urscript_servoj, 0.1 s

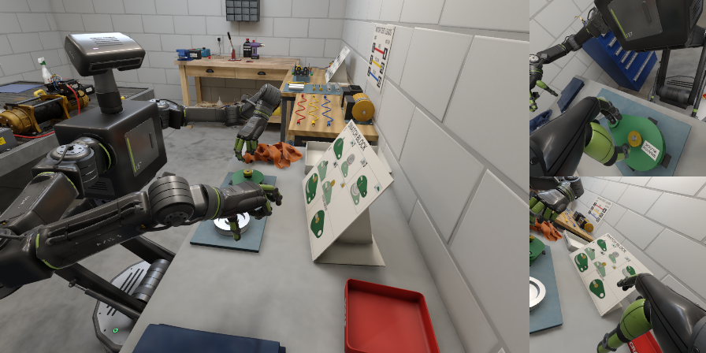R joints 82 75 -66 100 116 -47 -28, 521 -278 183, 32 32 -89, 62 65 45, 96, tips 15 -12 123, 24 105 124, 6 106 125, -10 40 66, -22 39 60. L joints 77 36 -51 93 115 -103 -55, 415 128 137, 0 1 -100, 49 87 0, 44, tips 15 -19 124, 23 -78 125, 6 -78 124, -10 -40 66, -22 -39 59. Torso joints 275. Base. Camera 608 -769 575, -12 86 -50, 99 15 2
servoj([1.4286, 1.3021, -1.1460, 1.7541, 2.0223, -0.8204, -0.4811]) # right
rq_move(0) # right
set_thumb([0.015, -0.012, 0.123]) # right
set_index([0.024, 0.105, 0.124]) # right
set_middle([0.006, 0.106, 0.125]) # right
set_ring([-0.010, 0.040, 0.066]) # right
set_little([-0.022, 0.039, 0.060]) # right
servoj([1.3450, 0.6289, -0.8964, 1.6200, 2.0036, -1.8053, -0.9645]) # left
rq_move(137) # left
set_thumb([0.015, -0.019, 0.124]) # left
set_index([0.023, -0.078, 0.125]) # left
set_middle([0.006, -0.078, 0.124]) # left
set_ring([-0.010, -0.040, 0.066]) # left
set_little([-0.022, -0.039, 0.059]) # left
set_torso([0.275])
set_base([0.000, 0.000, 0.0000])

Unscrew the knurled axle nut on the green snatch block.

set_little([-0.021, 0.039, 0.060]) # right
servoj([1.4076, 0.6221, -1.0173, 1.5661, 2.0733, -1.8208, -1.1352]) # left
rq_move(202) # left
set_thumb([0.017, -0.041, 0.119]) # left
set_index([0.022, -0.065, 0.123]) # left
set_middle([0.006, -0.066, 0.122]) # left
set_ring([-0.010, -0.040, 0.064]) # left
set_little([-0.021, -0.039, 0.058]) # left
